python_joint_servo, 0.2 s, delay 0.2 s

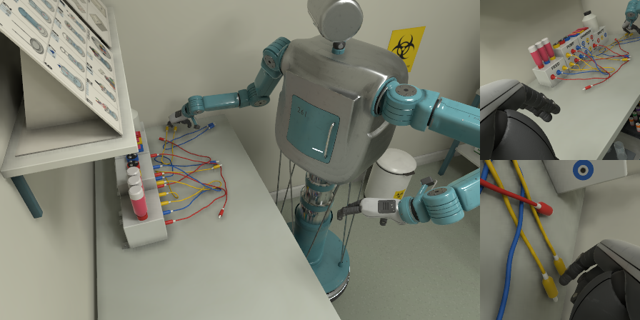R joints -14 29 33 91 -6 -62 14, 247 -680 25, -36 -39 -85, 74 -67 0, 47, tips 15 4 123, 15 89 124, 7 44 74. L joints 85 103 -96 122 133 -53 -48, 292 327 250, -18 -34 -92, -64 75 -15, 96, tips 15 12 123, 21 -106 124, 4 -106 125. Torso joints 374. Base. Camera 957 577 978, -51 -58 -64, -75 66 0
right.servo_j([-0.242, 0.503, 0.569, 1.593, -0.107, -1.077, 0.251])
right.gripper.move(0.047)
right.move_thumb(0.015, 0.004, 0.123)
right.move_index(0.015, 0.089, 0.124)
right.move_middle(0.007, 0.044, 0.074)
left.servo_j([1.489, 1.804, -1.667, 2.124, 2.326, -0.927, -0.833])
left.gripper.move(0.096)
left.move_thumb(0.015, 0.012, 0.123)
left.move_index(0.021, -0.106, 0.124)
left.move_middle(0.004, -0.106, 0.125)
torso.move(0.374)
base.move(0.000, 0.000, 0.000)

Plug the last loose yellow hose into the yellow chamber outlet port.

right.servo_j([-0.228, 0.491, 0.553, 1.564, -0.130, -1.052, 0.264])
right.move_index(0.015, 0.090, 0.124)
right.move_middle(0.007, 0.043, 0.074)
